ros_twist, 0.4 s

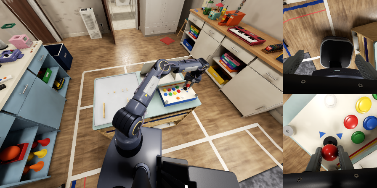R -359 -634 107, -1 0 -100, 97 -26 0, 32. L 424 131 377, 0 0 -100, 0 -100 0, 110. Base. Head -83 57. Camera -21 -71 755, 7 -55 -83, -99 -12 0

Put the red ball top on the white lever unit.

right_twist: {linear: {x: 0.001, y: 0.000, z: -0.001}, angular: {x: -0.01, y: 0.00, z: -1.25}}
right_gripper: {position: 0.043}
left_twist: {linear: {x: 0.000, y: 0.000, z: 0.000}, angular: {x: 0.00, y: 0.00, z: 0.00}}
left_gripper: {position: 0.110}
cmd_vel: {linear: {x: 0.000, y: 0.000}, angular: {z: 0.000}}
head: {pan: 0.00, tilt: 0.00}
